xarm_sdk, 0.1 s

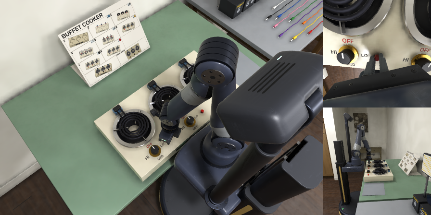R 242 118 90, 0 0 -100, 40 -92 -1, 14. Base. Camera -62 429 1118, 37 -33 -87, -66 -75 0
arm.set_servo_cartesian([241.6, 117.8, 90.3, -179.7, 0.0, 23.7])
arm.set_gripper_position(108)
base.move(0.0, 0.0, 0.0)

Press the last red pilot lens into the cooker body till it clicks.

arm.set_servo_cartesian([242.3, 116.5, 88.1, -179.8, 0.0, 23.7])
arm.set_gripper_position(216)
base.move(0.1, 0.0, 0.0)
